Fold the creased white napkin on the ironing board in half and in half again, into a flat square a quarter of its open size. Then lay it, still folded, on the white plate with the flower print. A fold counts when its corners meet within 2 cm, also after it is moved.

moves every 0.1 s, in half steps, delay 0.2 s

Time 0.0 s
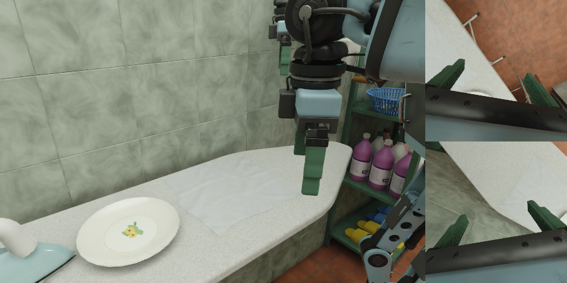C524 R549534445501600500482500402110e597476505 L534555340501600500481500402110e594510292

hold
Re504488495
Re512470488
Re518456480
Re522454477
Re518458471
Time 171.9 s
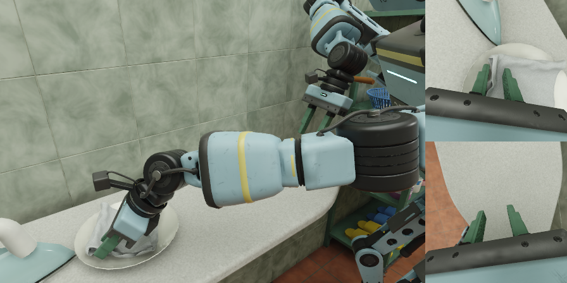C524 R563575420462592489444486582040e590488494 L445599347433574498497500600026e556543332

L502470501
L508454506e504466482
L516444512500498500500
L535450529501490498500
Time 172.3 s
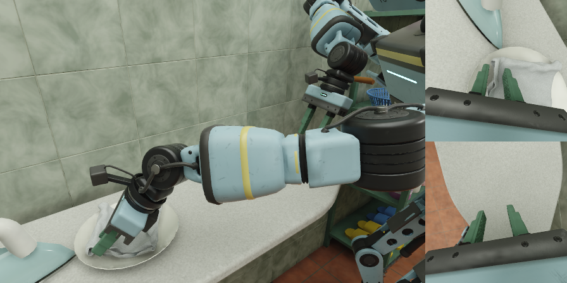C524 R563575420462592489444486582040e590488494 L445592346433574498498500600026e557539330

L551462548500482496500
L559468558500480496500
L562470557502480496500
L563470555502478496500
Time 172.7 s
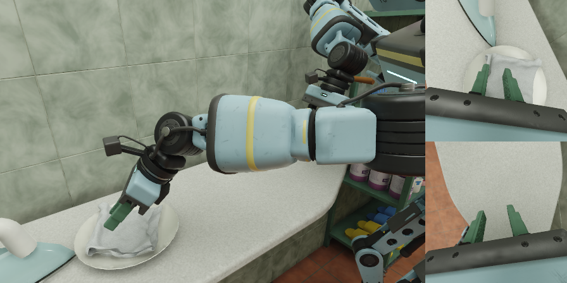C524 R563575420462592489444486582040e590488494 L454583354435576493489500599026e559531325

L562470557501478494500e499468513
L561470559501480494500e495468520
L556472555501480494500e497470521
L537484535
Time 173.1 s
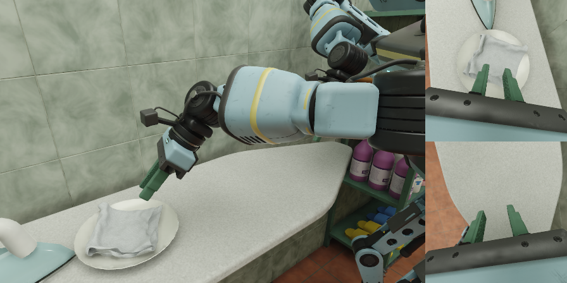C524 R563575420462592489444486582040e590488494 L467577366439578483474500596026e559524326

L512496512501496498500
L500502500
L498500499500500500500
L501504503500502500484
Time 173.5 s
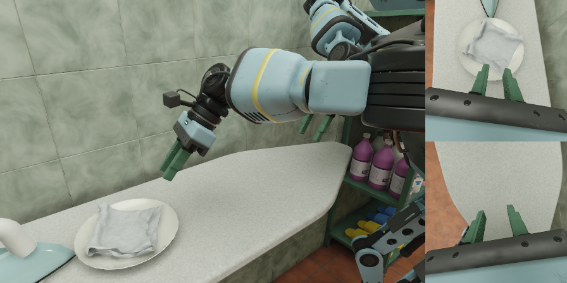C524 R563575420462592489444486582040e590488494 L473574372442579479466500594026e559522328

L502524514501514494500
L503548523501526487476
L500560529502532486500
L502558529502534486500
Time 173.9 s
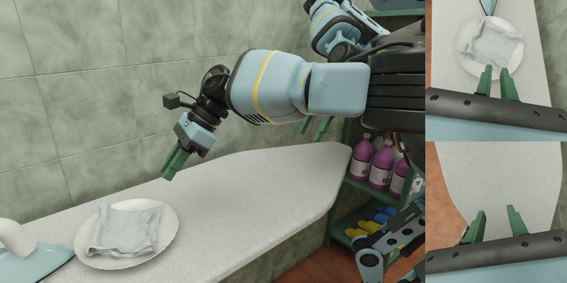C524 R563575420462592489444486582040e590488494 L474578374443581483473501596004e558524328

L504546524503528488500
L503534517502520492500
L501518507
L500506504501502498500
